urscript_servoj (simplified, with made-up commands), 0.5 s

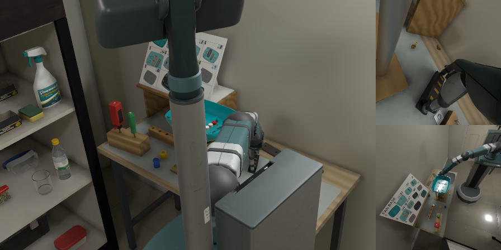R joints 60 92 42 9 -2, 436 -630 24, -1 -1 -100, 51 -86 0, 58, tips 15 -2 125, 15 98 125, 6 43 69. Torso joints 716. Base. Camera -494 571 1194, 62 -57 -54, -71 -70 -7
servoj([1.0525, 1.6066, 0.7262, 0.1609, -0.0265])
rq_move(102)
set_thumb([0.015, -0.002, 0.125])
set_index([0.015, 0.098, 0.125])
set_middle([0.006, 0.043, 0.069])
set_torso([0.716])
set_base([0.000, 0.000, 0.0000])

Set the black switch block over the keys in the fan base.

servoj([1.0708, 1.5683, 0.8261, 0.0912, 0.2021])
rq_move(141)
set_thumb([0.016, 0.003, 0.125])
set_index([0.015, 0.092, 0.126])
set_base([0.000, 0.000, 0.0001])
